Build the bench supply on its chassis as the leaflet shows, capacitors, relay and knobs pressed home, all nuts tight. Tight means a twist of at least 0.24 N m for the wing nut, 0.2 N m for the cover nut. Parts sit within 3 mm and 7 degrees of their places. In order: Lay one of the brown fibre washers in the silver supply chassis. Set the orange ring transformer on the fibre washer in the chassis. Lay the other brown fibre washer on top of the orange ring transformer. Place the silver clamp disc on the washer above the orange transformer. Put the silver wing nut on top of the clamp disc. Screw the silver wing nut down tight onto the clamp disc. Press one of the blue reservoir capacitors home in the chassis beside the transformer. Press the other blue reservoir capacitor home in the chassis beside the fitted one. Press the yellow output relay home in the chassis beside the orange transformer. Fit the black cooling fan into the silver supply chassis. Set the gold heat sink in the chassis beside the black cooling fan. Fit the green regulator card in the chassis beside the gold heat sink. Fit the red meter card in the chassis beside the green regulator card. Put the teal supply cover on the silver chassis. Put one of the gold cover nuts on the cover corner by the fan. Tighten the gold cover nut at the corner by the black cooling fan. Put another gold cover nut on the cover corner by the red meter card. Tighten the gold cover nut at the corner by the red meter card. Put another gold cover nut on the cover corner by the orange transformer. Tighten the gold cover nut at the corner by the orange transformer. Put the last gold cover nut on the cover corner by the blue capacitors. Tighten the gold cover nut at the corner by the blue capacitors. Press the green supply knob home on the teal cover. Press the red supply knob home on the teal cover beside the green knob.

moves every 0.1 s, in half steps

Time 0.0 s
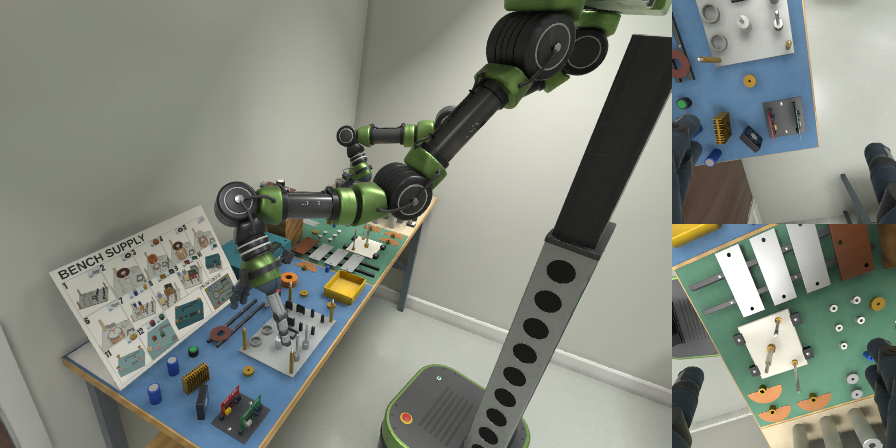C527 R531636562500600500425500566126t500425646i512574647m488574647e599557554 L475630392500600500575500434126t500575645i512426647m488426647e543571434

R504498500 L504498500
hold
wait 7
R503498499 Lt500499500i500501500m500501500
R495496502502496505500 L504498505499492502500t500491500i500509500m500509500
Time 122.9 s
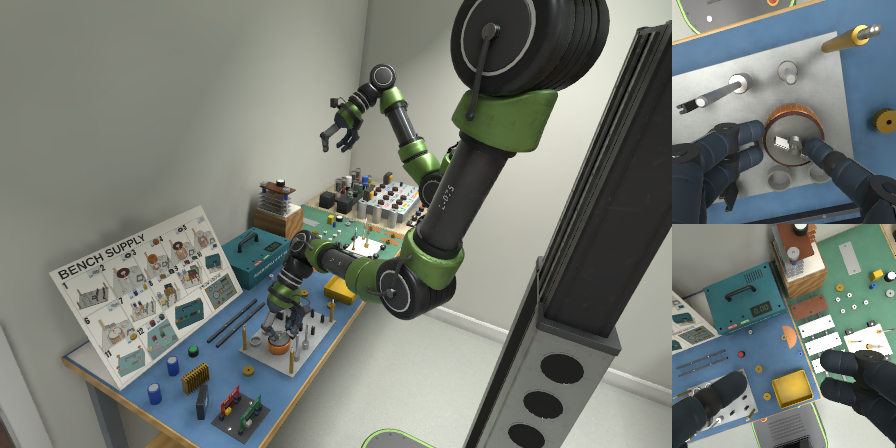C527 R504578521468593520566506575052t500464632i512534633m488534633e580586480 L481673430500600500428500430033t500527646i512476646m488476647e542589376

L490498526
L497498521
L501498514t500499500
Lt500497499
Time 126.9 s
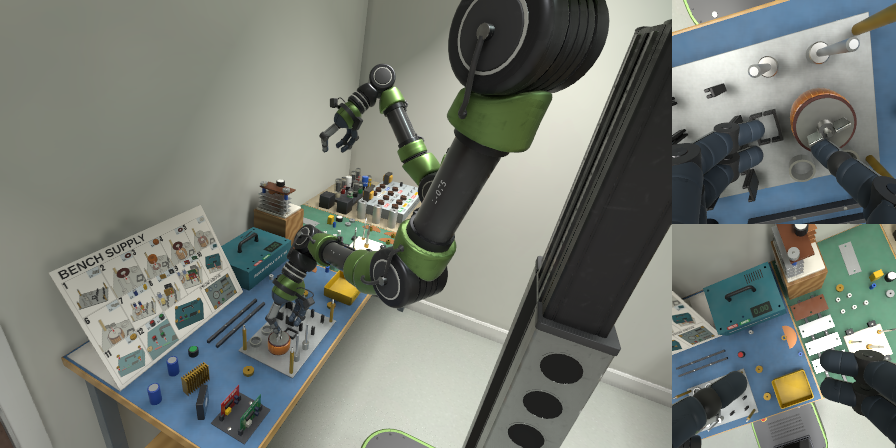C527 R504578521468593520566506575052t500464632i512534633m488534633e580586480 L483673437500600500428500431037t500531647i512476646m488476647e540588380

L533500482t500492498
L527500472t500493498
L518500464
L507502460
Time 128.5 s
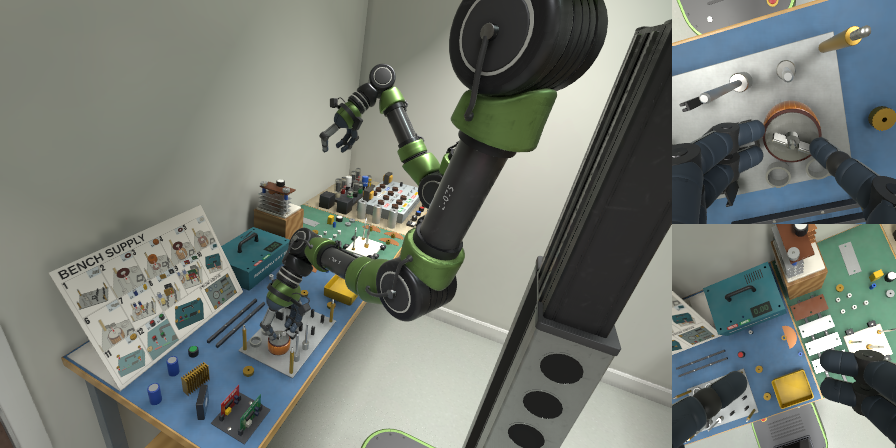C527 R504578521468593520566506575052t500464632i512534633m488534633e580586480 L481671429500600500428500430036t500530646i512476646m488476647e543589375

Lt500497499
Lt500496499
hold
hold
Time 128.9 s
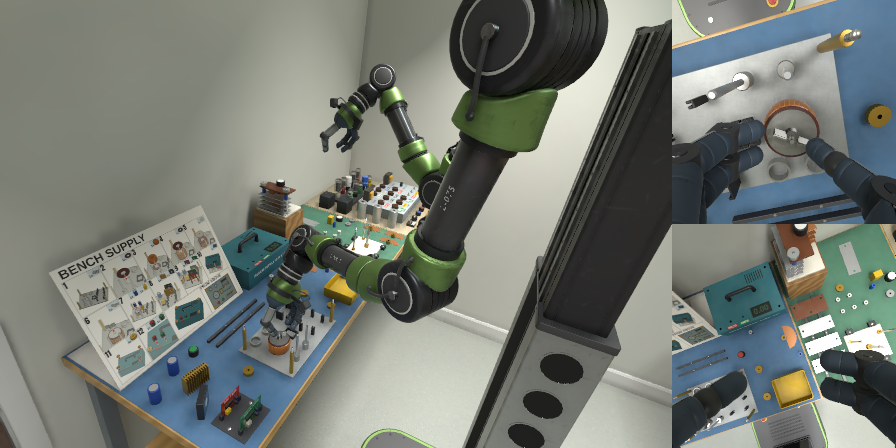C527 R504578521468593520566506575052t500464632i512534633m488534633e580586480 L481670429500600500428500431033t500526645i512476646m488476647e543589374

Lt500499500
L501500498500490500500t500495500i500504500m500505500
L501500498500474500500
L501500498500448500500t500495500i500504500m500505500
L498498499500418500500t500495500i500504500m500505500
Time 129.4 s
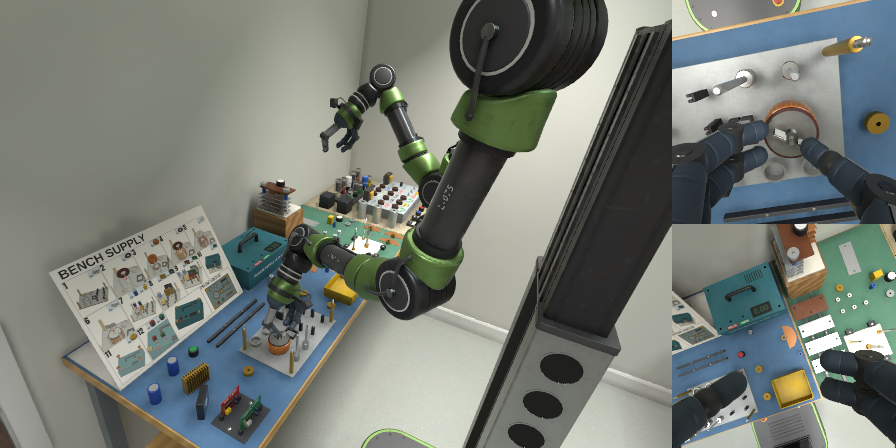C527 R504578521468593520566506575052t500464632i512534633m488534633e580586480 L482670429500600500437500423024t500521645i512480646m488481647e542589376

L496498500500392500500t500495500i500504500
L496498500500376500500t500499500i500499500m500501500
L494502499503370499500t500491497i500506498m500507498
L494508499504368500500t500499500i500502500m500501500
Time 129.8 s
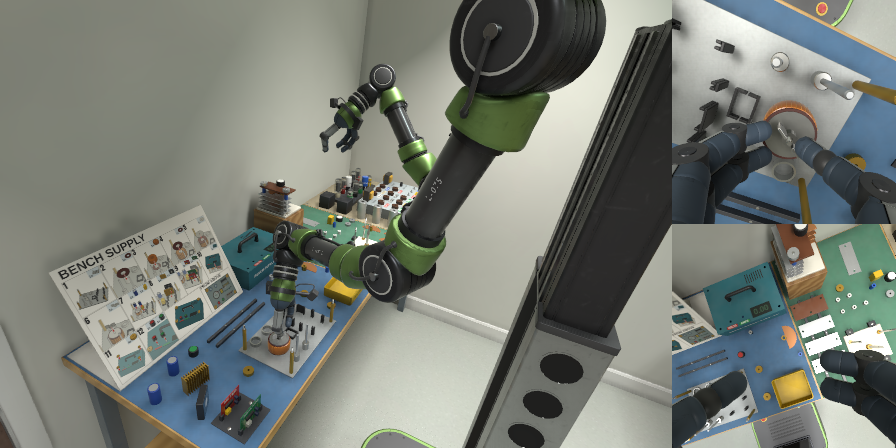C527 R504578521468593520566506575052t500464632i512534633m488534633e580586480 L481670430500600501486501401018t500518645i512482646m488484646e534586383

L492512498506366501500t500493498i500505499m500505499
L493514501508364502500t500503501i500500501m500498501
L494508499504362500500t500503501
L497498498501362498500
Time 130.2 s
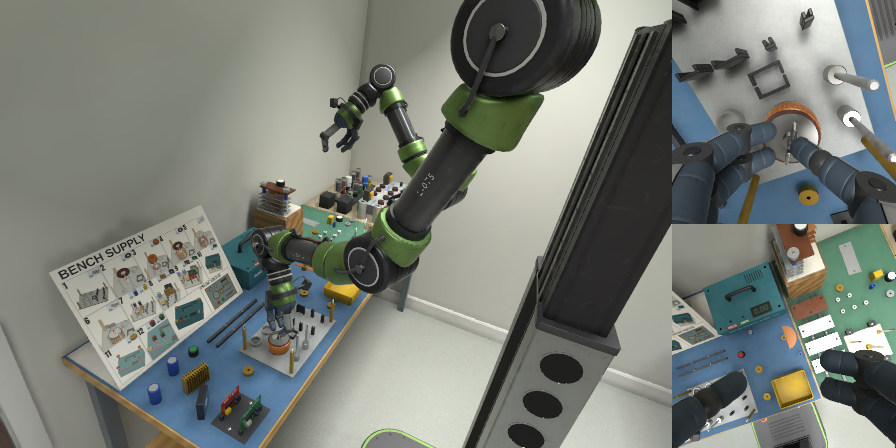C527 R504578521468593520566506575052t500464632i512534633m488534633e580586480 L480672430497600504556505418011t500514644i512485646m488487646e528584385

L500488496498362495500
L500484496498364492500t500501501
L501484494499366490500
L500490496499366493500
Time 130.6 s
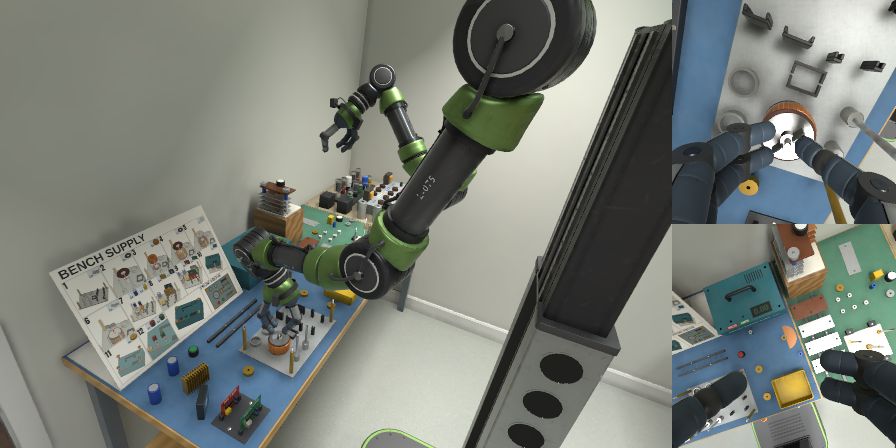C527 R504578521468593520566506575052t500464632i512534633m488534633e580586480 L479671430497600501598503479015t500517646i512485646m488485647e527585381

L500494496500368496500
L499496497501370498500
L499498497503386499500
L501498498503410499500
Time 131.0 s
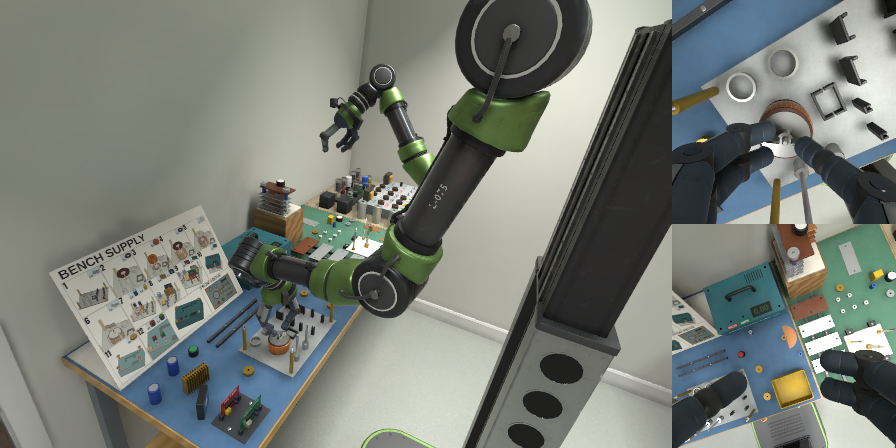C527 R504578521468593520566506575052t500464632i512534633m488534633e580586480 L479670430500600499587501550015t500517646i512485646m488485647e533588374

L501500498502440501500
L501500498500466500500
L501506498
L501512498
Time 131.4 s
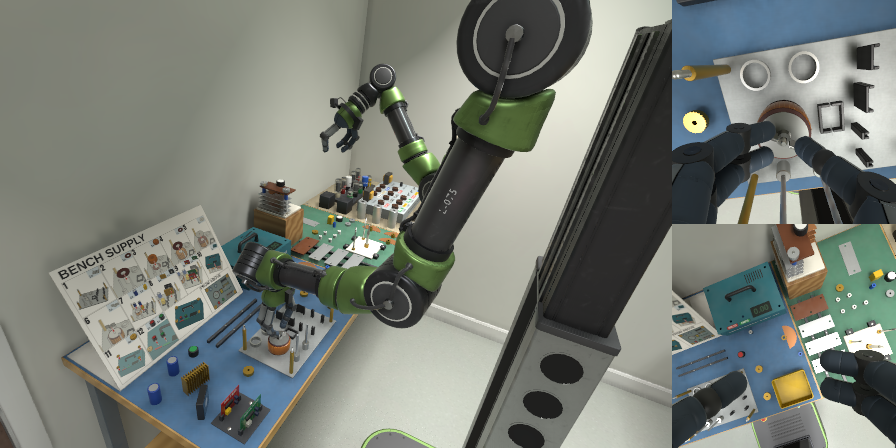C527 R504578521468593520566506575052t500464632i512534633m488534633e580586480 L478670430500600500564500576015t500517646i512485646m488485647e537589372

L501518498
L501518498
L503514499
L503508499
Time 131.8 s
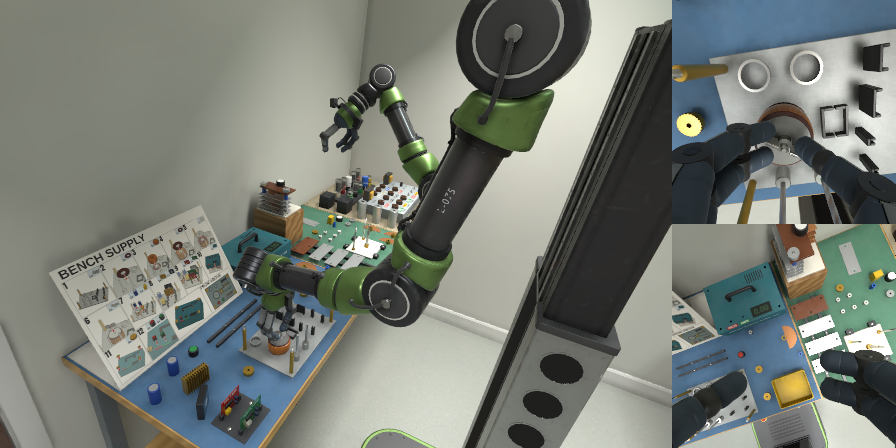C527 R504578521468593520566506575052t500464632i512534633m488534633e580586480 L478673429500600500564500577015t500517646i512485646m488485647e536589372

hold
hold
hold
L502498501500520500500
L502498501500542500500
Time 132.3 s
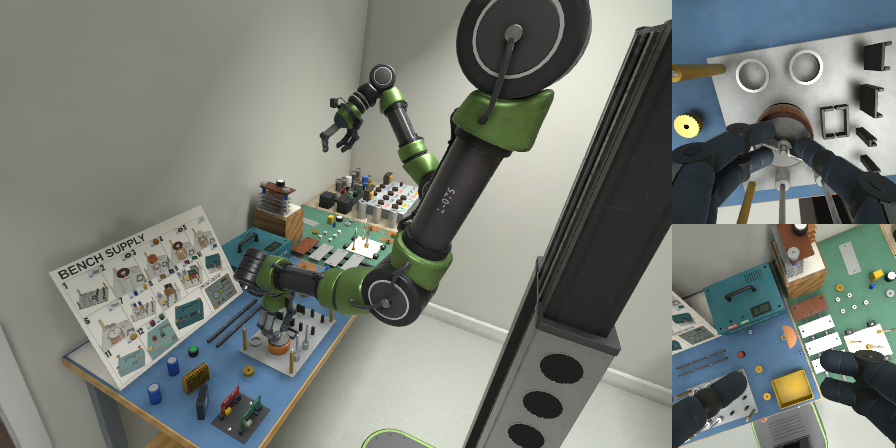C527 R504578521468593520566506575052t500464632i512534633m488534633e580586480 L479674430500600500566500576015t500517646i512485646m488485647e536589372

L503498502500574500500
L506498501500598500500
L508498502500616500500t500499499
L509498500500622500500
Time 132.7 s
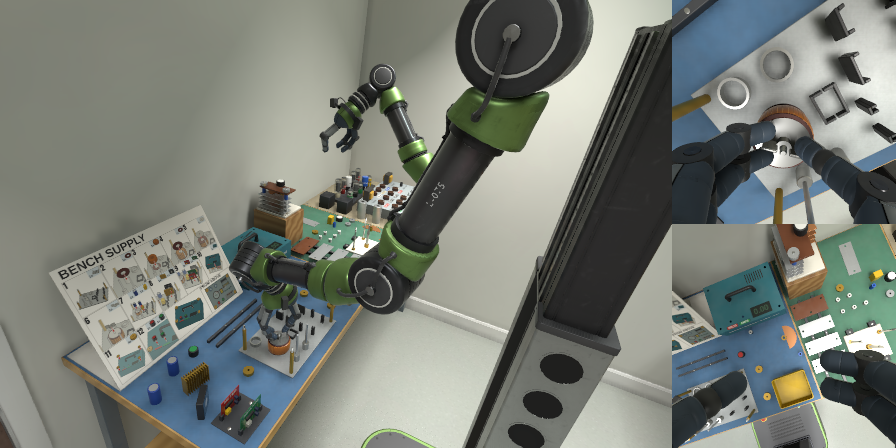C527 R504578521468593520566506575052t500464632i512534633m488534633e580586480 L479673430499600500593501537016t500517646i512485646m488485647e530587377

L510498499498624499500
L508498498498626499500
L508496498498626499500
L509498496499626497500
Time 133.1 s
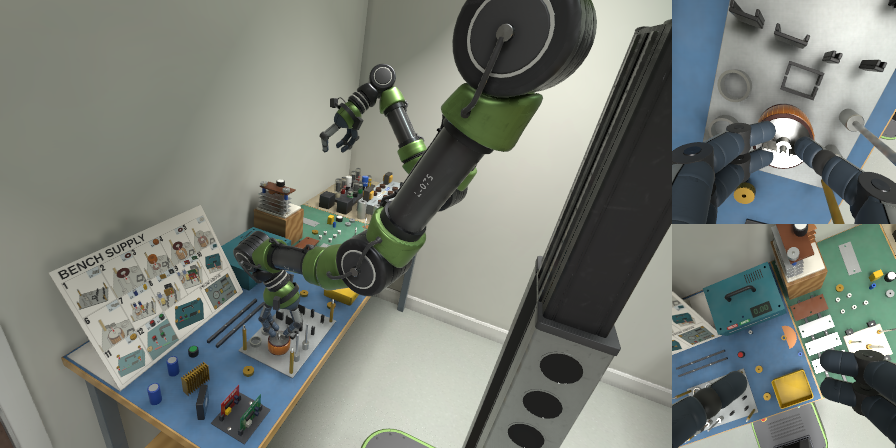C527 R504578521468593520566506575052t500464632i512534633m488534633e580586480 L480674430499600500597501478015t500517645i512485646m488485647e525584384

L507498495499626497500t500499500m500499500
L506498494498626499500
L506496494498626499500
L506496494500626500500
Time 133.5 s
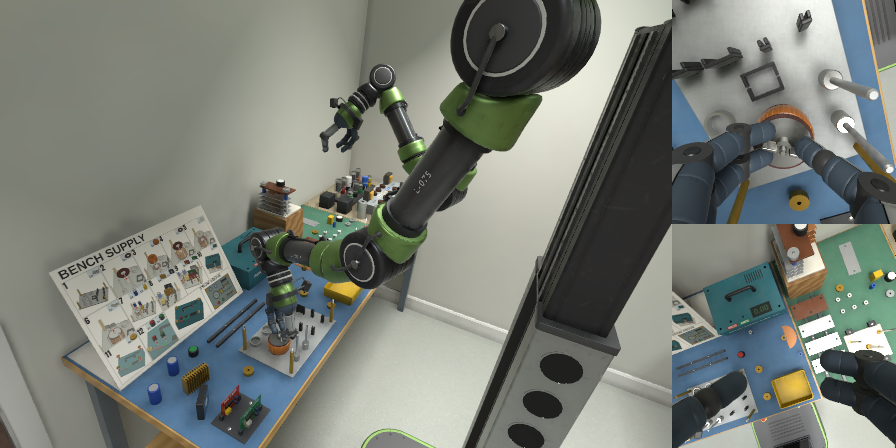C527 R504578521468593520566506575052t500464632i512534633m488534633e580586480 L481673429500600500553500415016t500517646i512485646m488484646e527584387

L504498493500626500500t500498499
L502498492499626502500
L502498492499626502500
L499498493499628502500
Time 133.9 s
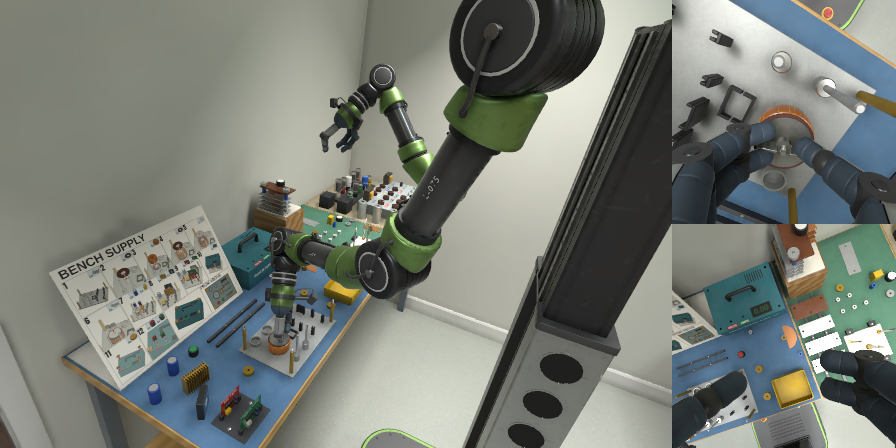C527 R504578521468593520566506575052t500464632i512534633m488534633e580586480 L481673429500600501496501400015t500517645i512485646m488484646e535587383

L499496493499628502500
L498496495499628502500
L498498495499628502500t500498500
L498498496499624502500
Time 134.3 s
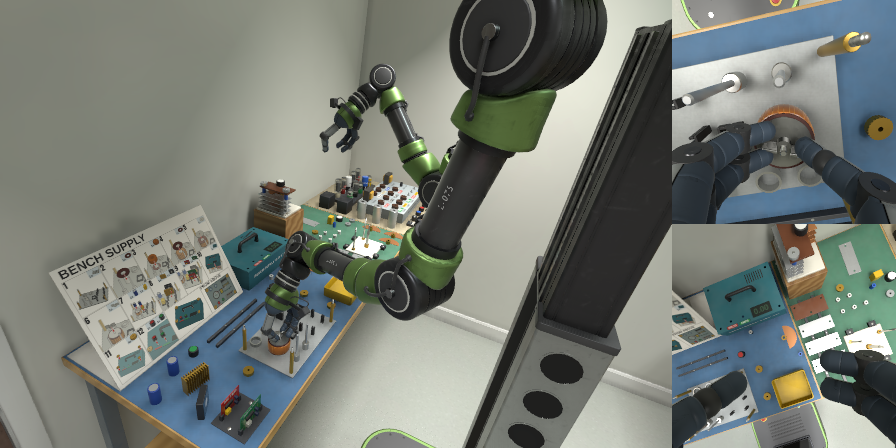C527 R504578521468593520566506575052t500464632i512534633m488534633e580586480 L481673428500600500426500433016t500517645i512485646m488485646e543589374

L498498496499608502500t500497500
L499498497500586500500
L501500498502556501500t500497499
hold
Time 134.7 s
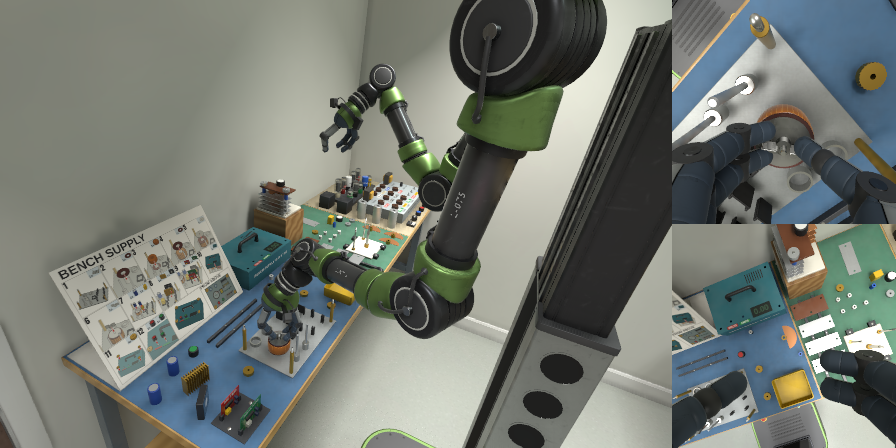C527 R504578521468593520566506575052t500464632i512534633m488534633e580586480 L480673427500600499403500474015t500517646i512485646m488484647e548590367

hold
hold
hold
L503498499500506500500
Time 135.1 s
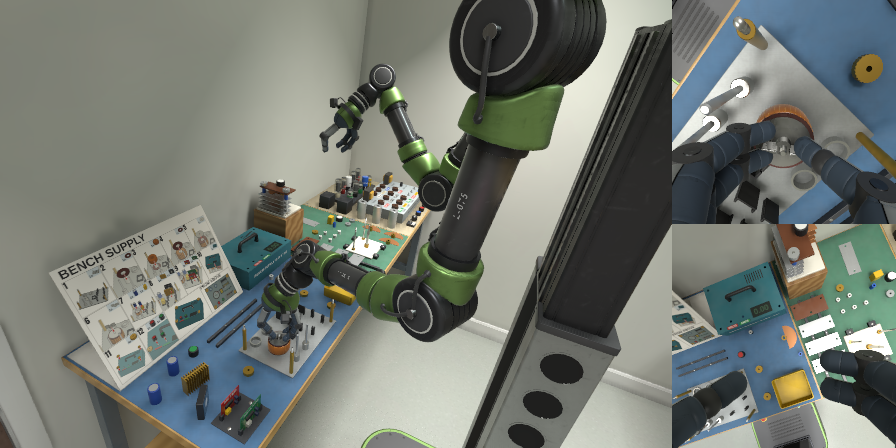C527 R504578521468593520566506575052t500464632i512534633m488534633e580586480 L480673427499600500402499482015t500517646i512485646m488484647e549591366

L503498499500512500500
L503500499501520498500
L503500499501526498500m500500501
L503500499501526498500t500497498
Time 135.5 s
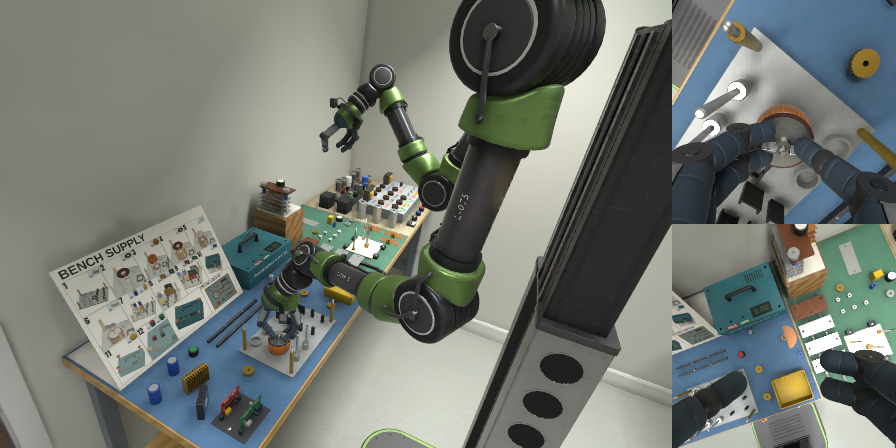C527 R504578521468593520566506575052t500464632i512534633m488534633e580586480 L480673427500600500401499488015t500517646i512485646m488484647e549591365

L503498499500522500500
L503500499500516500500
hold
hold
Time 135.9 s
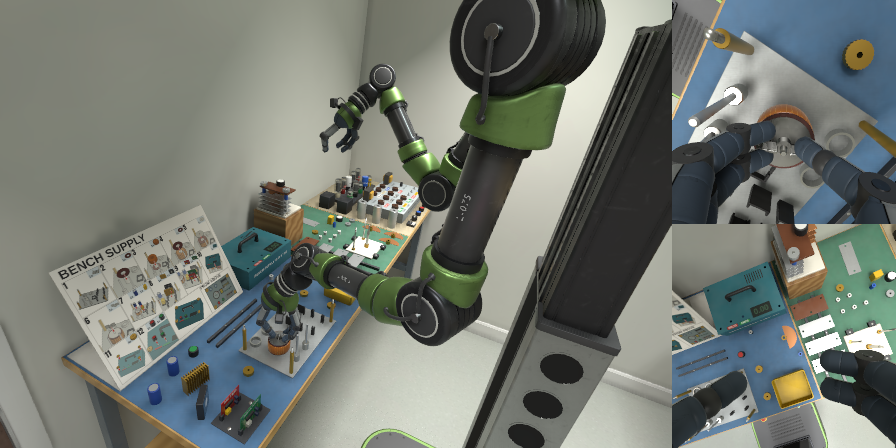C527 R504578521468593520566506575052t500464632i512534633m488534633e580586480 L480674427500600500400500499015t500517645i512485646m488485647e550591364

hold
Lm500500499
hold
L503498499500504500500t500496499
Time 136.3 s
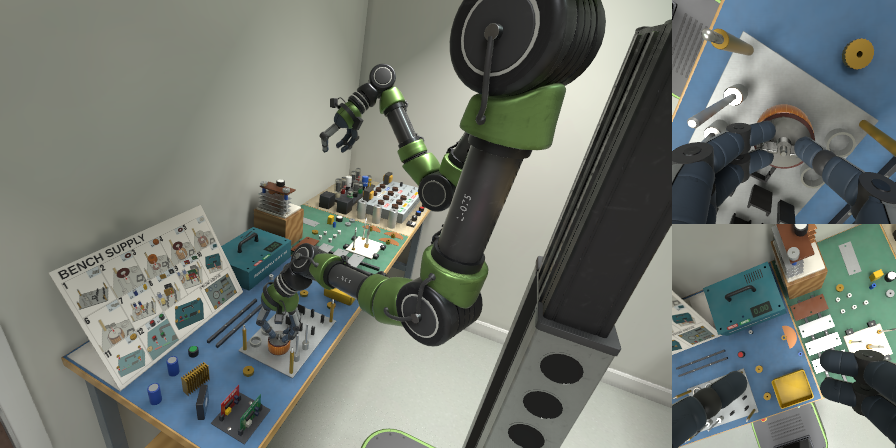C527 R504578521468593520566506575052t500464632i512534633m488534633e580586480 L480674427500600500400500499015t500517645i512485646m488485646e550591364

L503498499500510500500
L503498499500516500500t500497499
L503498499502524501500t500494498i500504499m500504499
L503498499502526501500t500490497i500507498m500507498
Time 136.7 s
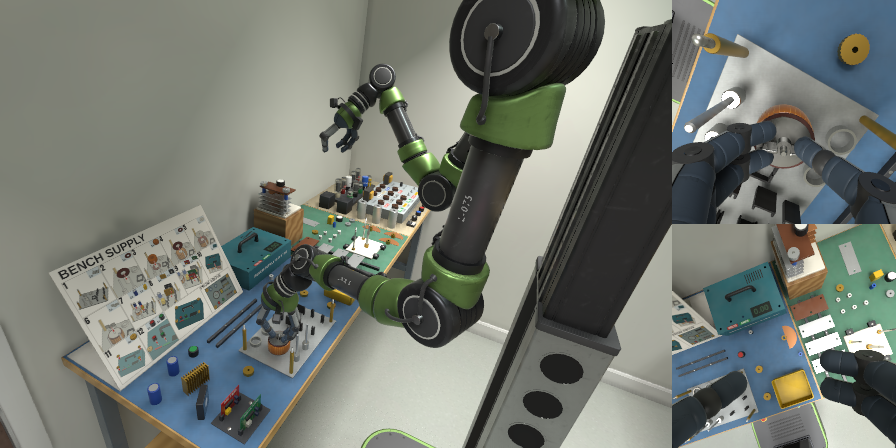C527 R504578521468593520566506575052t500464632i512534633m488534633e580586480 L480674427500600500400500505015t500517645i512485646m488485646e551591364

L503498499500526500500t500489496i500508498m500508498
L501498498500520500500t500490497i500505499m500507498
L503498499t500493498i500500499m500506499
Lt500495498i500497501m500504499
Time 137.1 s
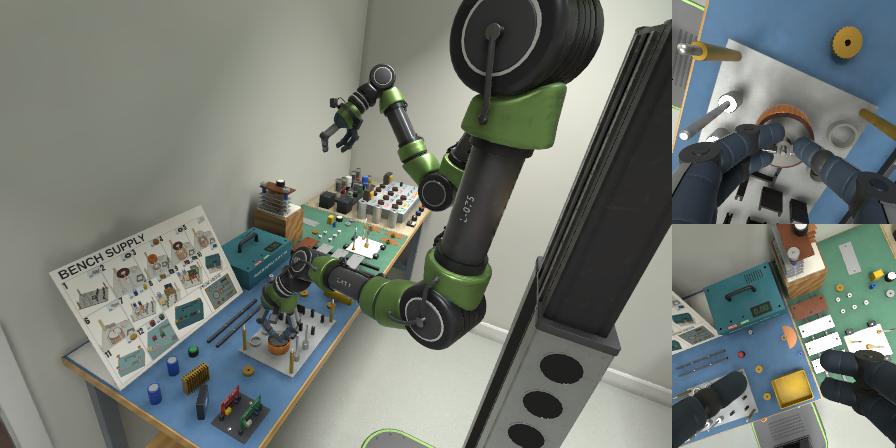C527 R504578521468593520566506575052t500464632i512534633m488534633e580586480 L479673427500600500401500514011t500516645i512492644m488485647e551591363

Lt500496498i500496501m500503499
L503498499499508502500t500497499i500496501m500502499
Lt500497499i500497501
Lm500501500
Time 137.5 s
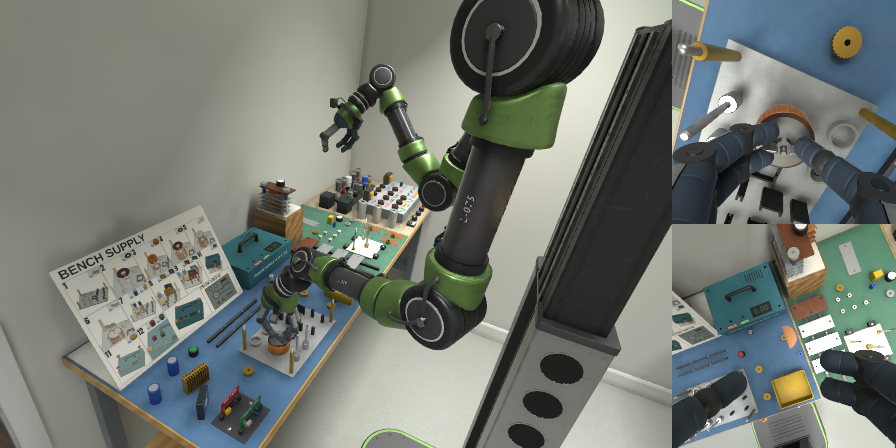C527 R504578521468593520566506575052t500464632i512534633m488534633e580586480 L479674427500600500401500514014t500517645i512487646m488485646e551591363

Lt500498500i500498501
L503498499500502500500
L503498499500496500500
hold
hold
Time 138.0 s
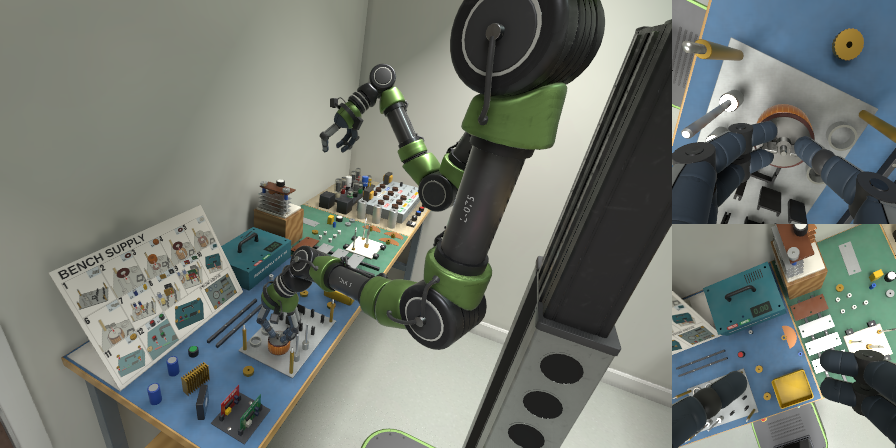C527 R504578521468593520566506575052t500464632i512534633m488534633e580586480 L479673427500600500401500511015t500517646i512486646m488485647e551591363

hold
hold
Li500499500
Lt500499499
L504500500
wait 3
Lt500497499i500501500
Lt500499500i500499500m500498500
Lt500502500i500495500m500495500
Lt500505500i500493500m500493500
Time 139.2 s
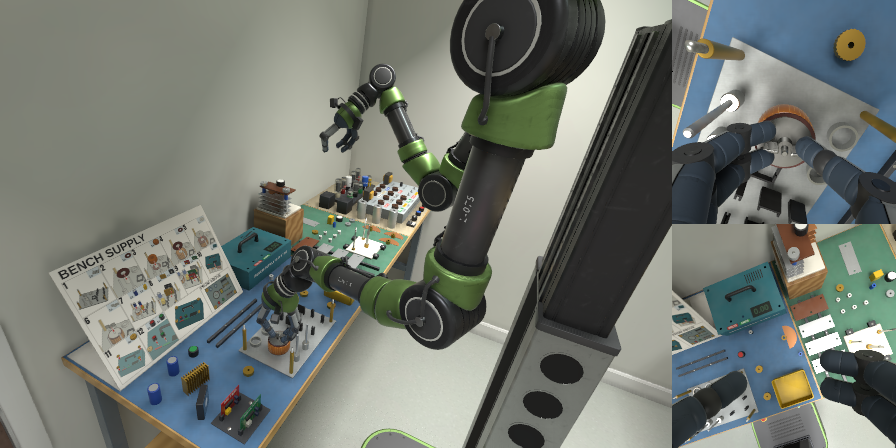C527 R504578521468593520566506575052t500464632i512534633m488534633e580586480 L480674427500600500401500511016t500518646i512484646m488485646e551591363

Lt500505500m500492501
Lt500506500m500491501
Lt500506500m500490501
Lt500507501m500488502
L502494501t500507501m500487502
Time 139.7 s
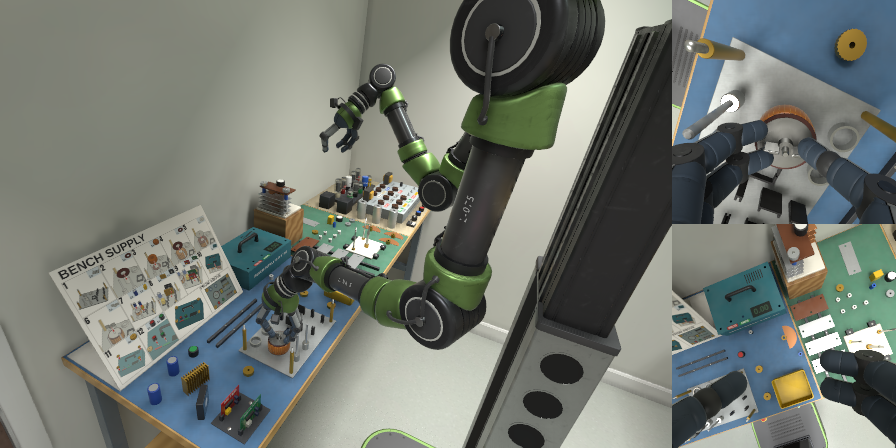C527 R504578521468593520566506575052t500464632i512534633m488534633e580586480 L480674427500600500401500511021t500520644i512479646m488485645e551591363

L502484501t500508501m500486502
L502470501t500508502m500485503
L501454503t500507502m500491502
L503454499t500501501m500502500
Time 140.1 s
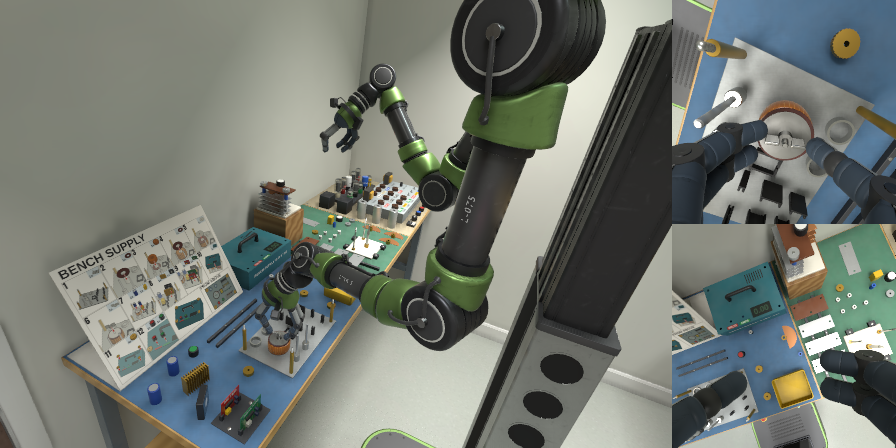C527 R504578521468593520566506575052t500464632i512534633m488534633e580586480 L480671427500600500401500512034t500527646i512479646m488472647e552591362

L502464497t500497500m500507499
Lt500496499
Lt500496499
hold
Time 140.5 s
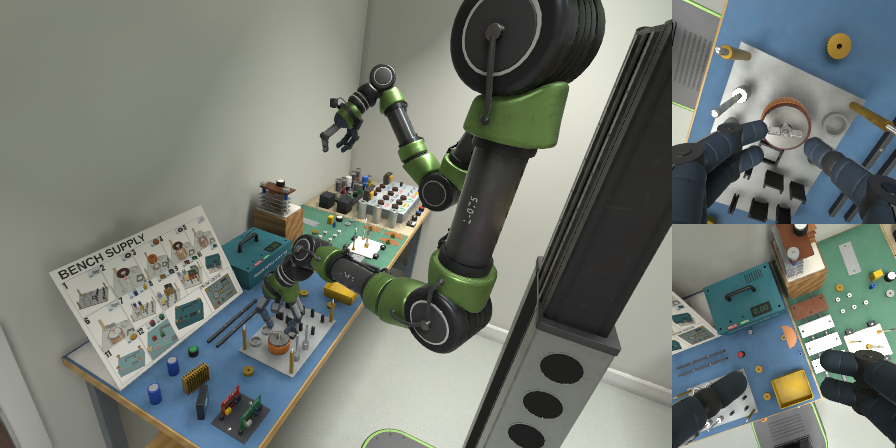C527 R504578521468593520566506575052t500464632i512534633m488534633e580586480 L480666427500600500401500512029t500524646i512479646m488477647e553591361

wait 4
L500500500
hold
hold
L501498498
hold
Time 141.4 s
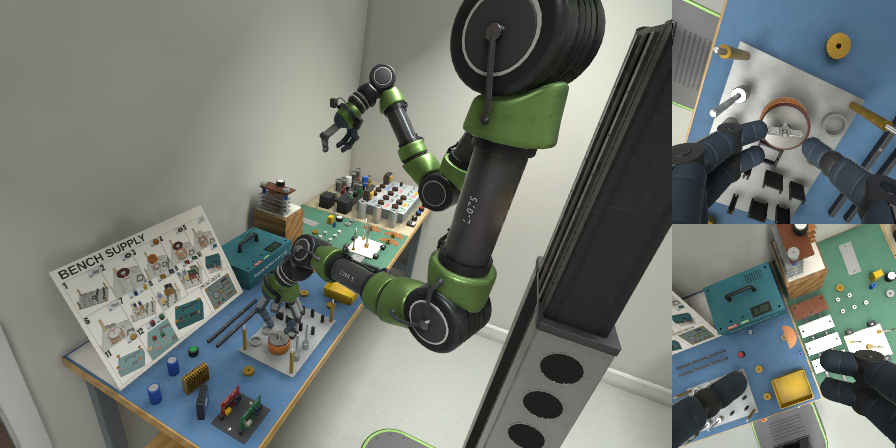C527 R504578521468593520566506575052t500464632i512534633m488534633e580586480 L480666427500600500401500512028t500523645i512479646m488477647e553591361

hold
L496496482500494500500t500505500i500495500m500496500
L488494464500486500500t500507500i500493500m500494500
L478488433500476500500i500493500m500494500
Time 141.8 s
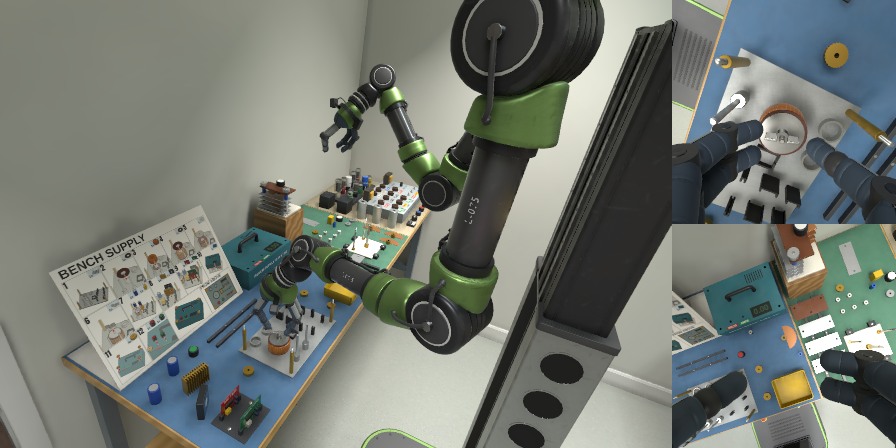C527 R504578521468593520566506575052t500464632i512534633m488534633e580586480 L479665424500600500400500508037t500528645i512474646m488474647e553591361

L470484407500468500500
L463482387500460500500
L458480375500456500500
L456482370500454500500
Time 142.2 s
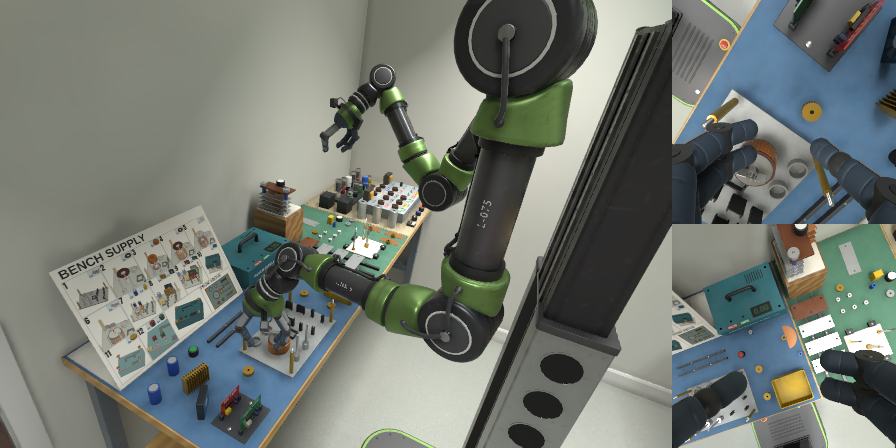C527 R504578521468593520566506575052t500464632i512534633m488534633e580586480 L473663410500600501401500490042t500530645i512471646m488471647e557591358

L457486368499454502500
L456490367497454501500
L456492367497454501500
L456494367497454501500
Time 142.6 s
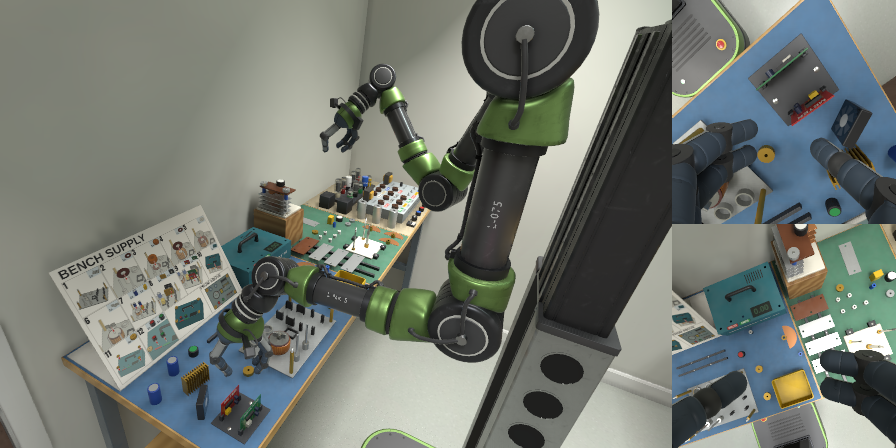C527 R504578521468593520566506575052t500464632i512534633m488534633e580586480 L465661386500600501407500462042t500530645i512471646m488471647e559590358

L456498367497454501500
L456502367497452501500
L456506367500452500500
L456510367500452500500
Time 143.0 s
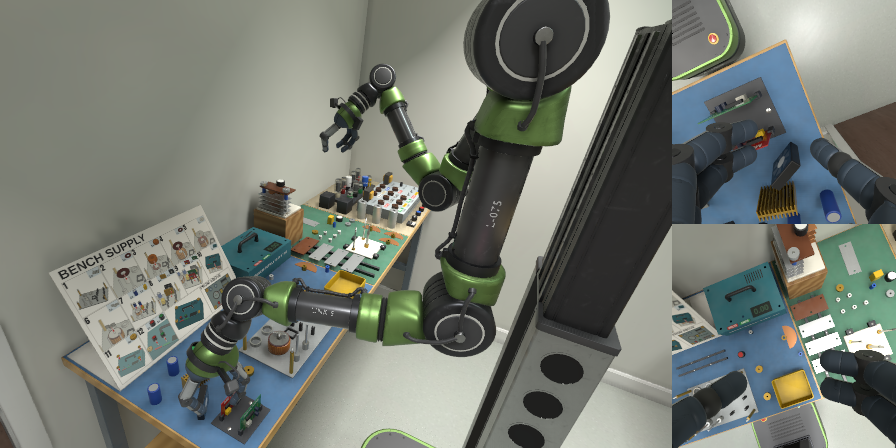C527 R504578521468593520566506575052t500464632i512534633m488534633e580586480 L457661365500600501421501439042t500530645i512471646m488471647e556591361

L456516367500454500500
L455522369497454501500
L455526371497454501500
L457530377497454501500
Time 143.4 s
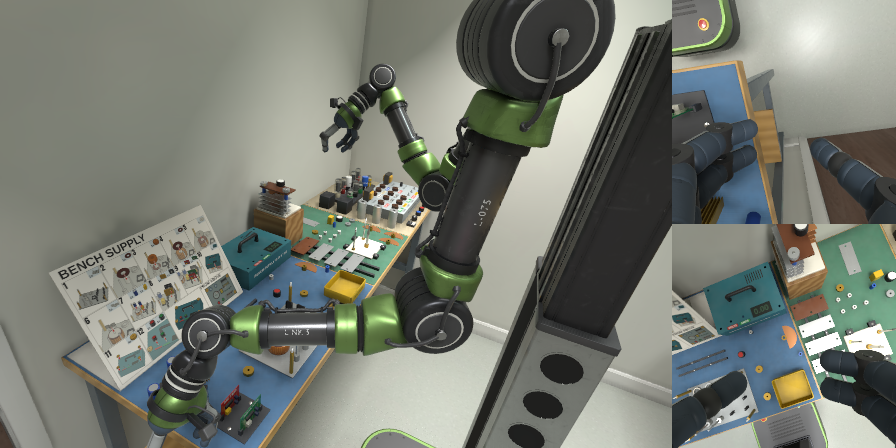C527 R504578521468593520566506575052t500464632i512534633m488534633e580586480 L450665344500600501439501421042t500530645i512471646m488471647e546591361

L462528384497458501500
L470524407497466501500
L479518431497474501500
L489510459
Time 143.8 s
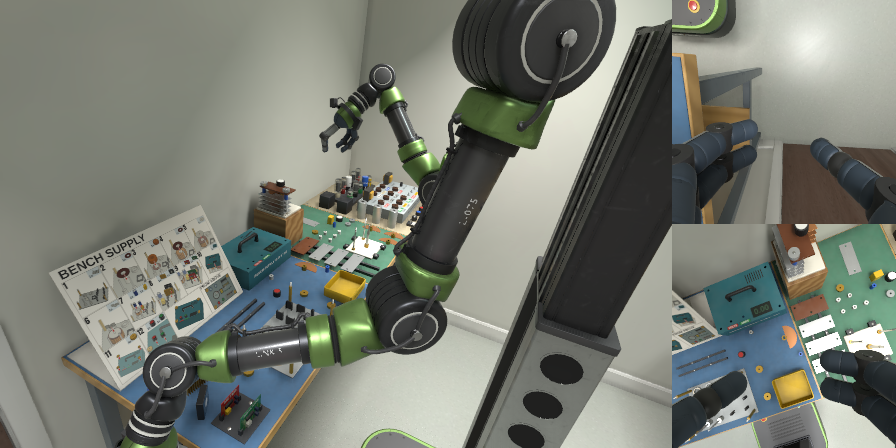C527 R504578521468593520566506575052t500464632i512534633m488534633e580586480 L445669330500600500455500411042t500530645i512471646m488471647e535589359

hold
L499500493500498500500
hold
hold
hold
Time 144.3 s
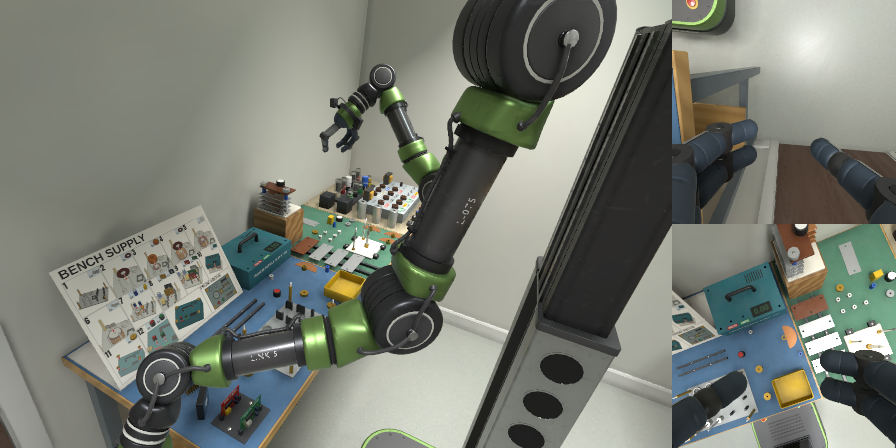C527 R504578521468593520566506575052t500464632i512534633m488534633e580586480 L444670328500600500456500410042t500530645i512471646m488471647e533589358

B502498500
B509492500
B520484500
B531476499
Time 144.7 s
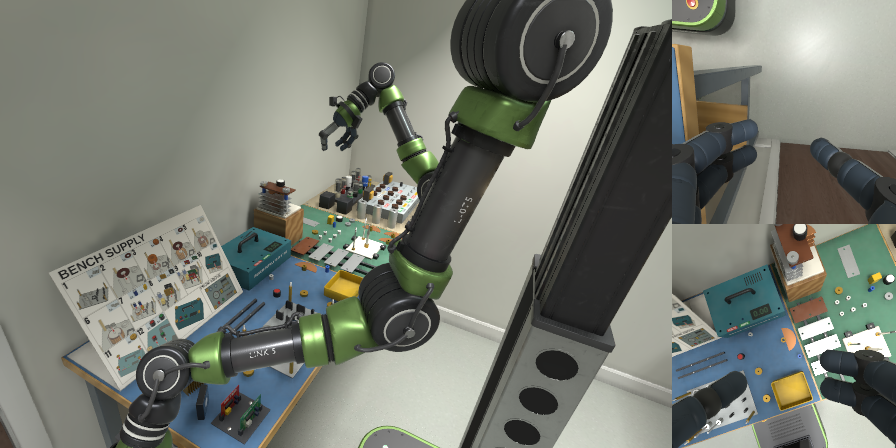C527 R503577523468592521566506575052t500464632i512534633m488534633e578586485 L443670331500600501456501410042t500530645i512471646m488471647e531589363

B539468499
B545463499
L499498506 B549460500
B551459499
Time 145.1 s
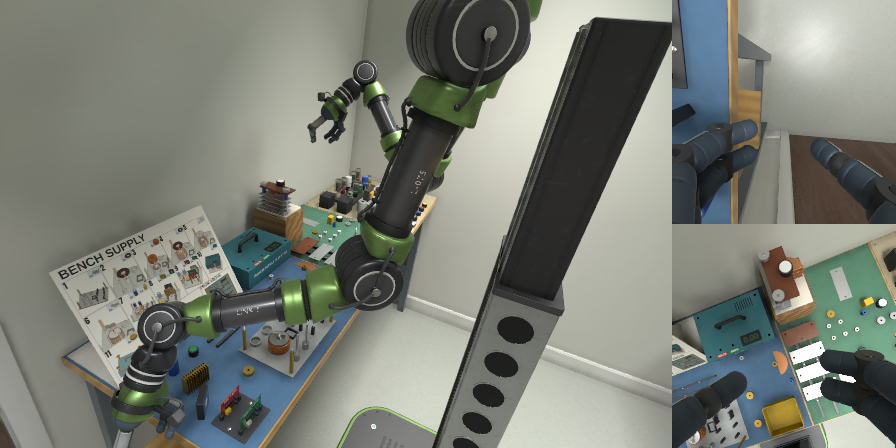C527 R492578547468593520566506575052t500464632i512534633m488534633e568586506 L432670354500600500456500410042t500530645i512471646m488471647e521589384

B549459499
B546462499
B540467500
B533473500
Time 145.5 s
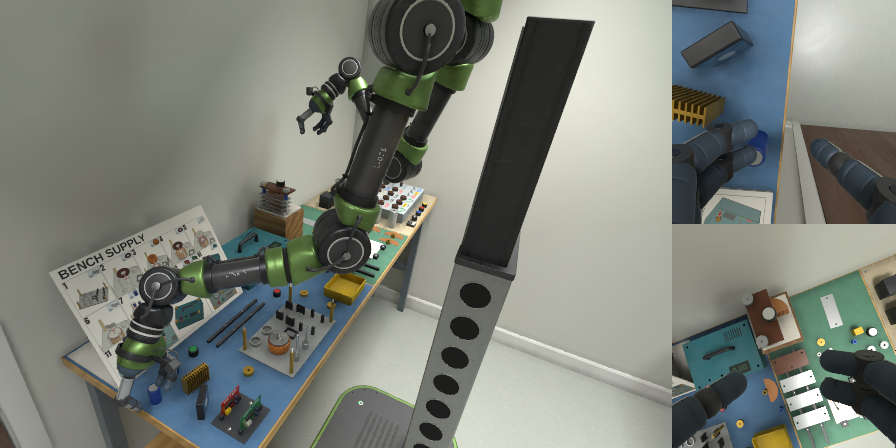C527 R482578571468593520566506574052t500464632i512534633m488534633e558586529 L421669378500600500456500410042t500530645i512471646m488471647e511589407

B524480500
B514489499
hold
hold
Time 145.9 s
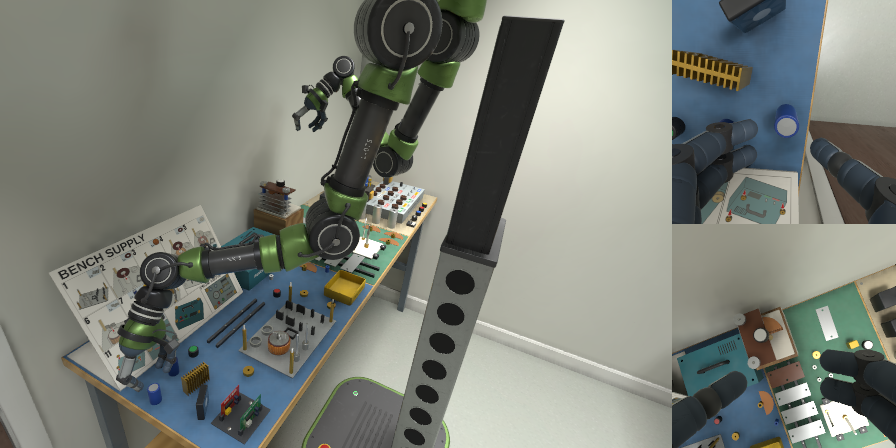C527 R478578579468593520567507574052t500464632i512534633m488534633e554587537 L417669387500600500456500410042t500530645i512471646m488471647e507589415

hold
hold
hold
hold
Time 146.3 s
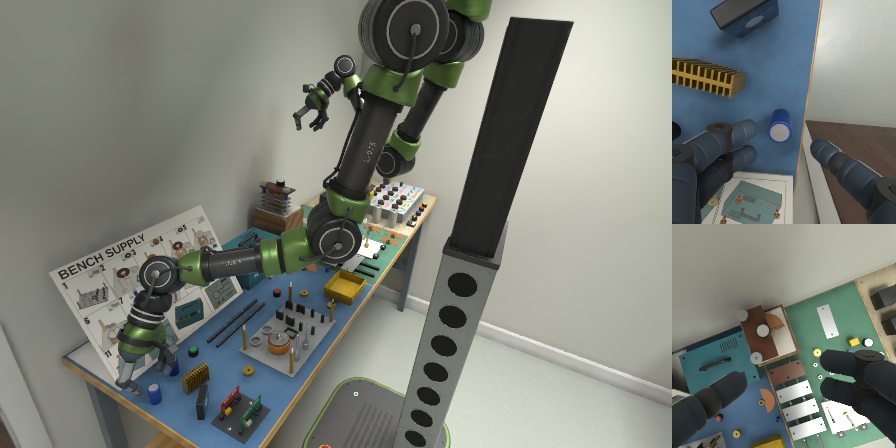C527 R479577577468593521567506574052t500464632i512534633m488534633e554586536 L418670385500600500456500410042t500530645i512471646m488471647e507589415

hold
hold
hold
hold
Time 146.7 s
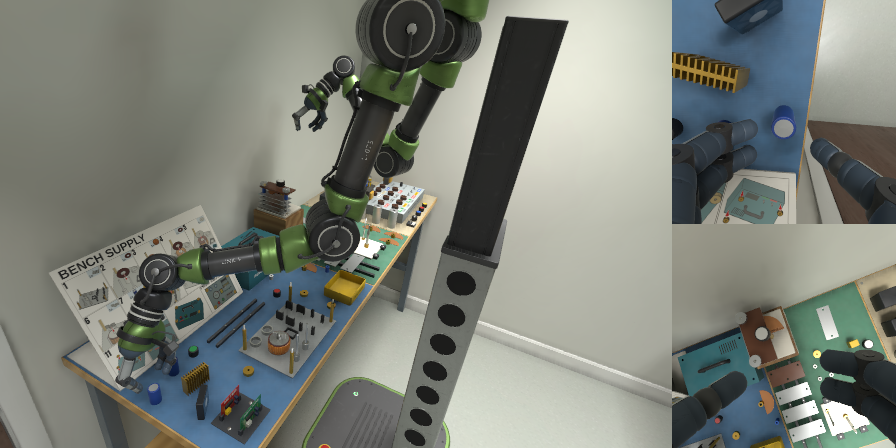C527 R479578578468593520567506574052t500464632i512534633m488534633e554586537 L418670386500600500456500410042t500530645i512471646m488471647e507589415

hold
hold
hold
L502514501
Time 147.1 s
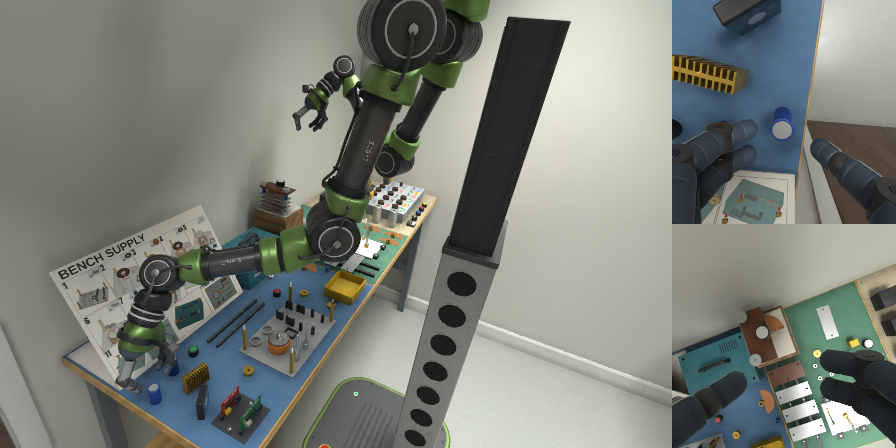C527 R479578578468593521567506574052t500464632i512534633m488534633e554586537 L418670385500600500456500410042t500530645i512471646m488471647e507589415

L503530499500498500500
L503544499
L501546498
L501540498
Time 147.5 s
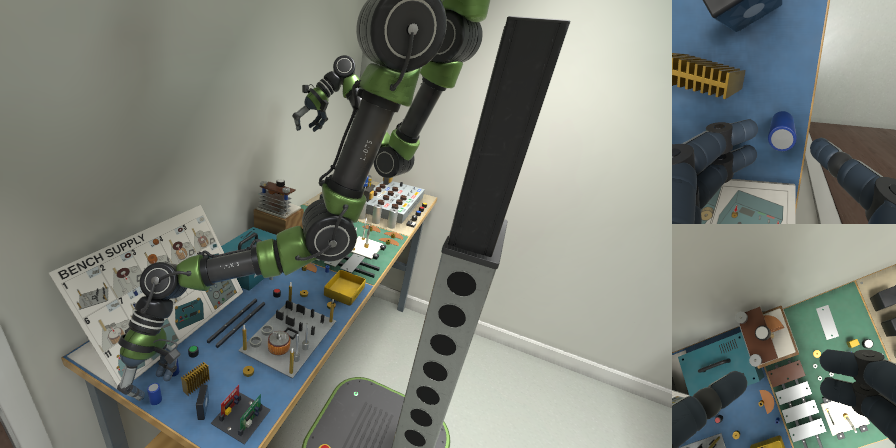C527 R479578578468593521567506574052t500464632i512534633m488534633e554586537 L418674385500600500456500410042t500530645i512471646m488471647e505588415

L503530499
L502518501
hold
hold
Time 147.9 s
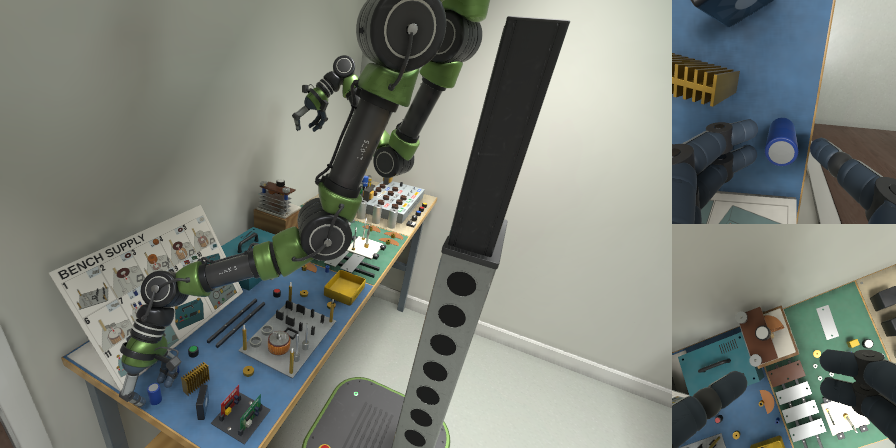C527 R479578578468593521567506574052t500464632i512534633m488534633e554586537 L418679385500600500456500410042t500530645i512471646m488471647e503588414

hold
hold
L503498499t500495500i500505500m500505500
hold
Lt500495500m500505500
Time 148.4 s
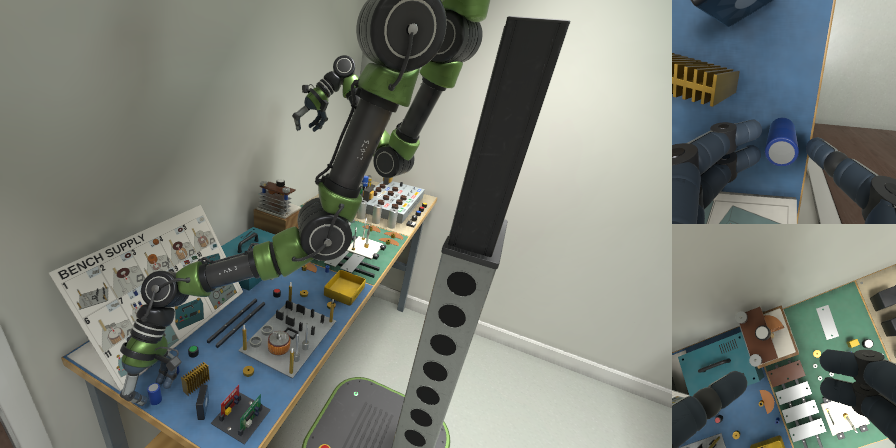C527 R479578578468593521567506574052t500464632i512534633m488534633e554586537 L418680385500600500456500410036t500527645i512474646m488474647e503588414

Lt500495500i500505500m500505500
Lt500495500i500505500m500505500
Lt500495500m500505500
Lt500495500i500505500m500505500
